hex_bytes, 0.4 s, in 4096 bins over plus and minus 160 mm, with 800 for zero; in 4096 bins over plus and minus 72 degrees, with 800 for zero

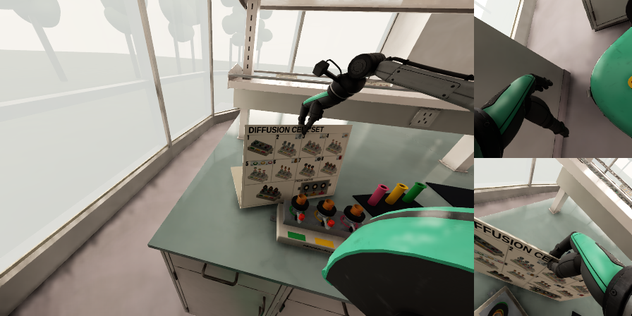R 235 200 502, -15 99 -9, -20 6 98, 0, tips 13 40 124, 21 51 126, 7 52 126, -10 43 56, -22 42 51. L -311 919 -183, -7 98 -20, 47 -14 -87, 96, tips 15 12 123, 21 -106 124, 4 -106 125, -13 -107 122, -28 -104 102. Base. Head -32 28. Camera 1338, 3 54 84, 100 -5 0

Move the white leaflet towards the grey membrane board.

8918068157DC8148EDFFF8167F880680781480C7F57D47E3800800800800800800800800800800800800000800800800800800800800800800800800800800800800800800800800800
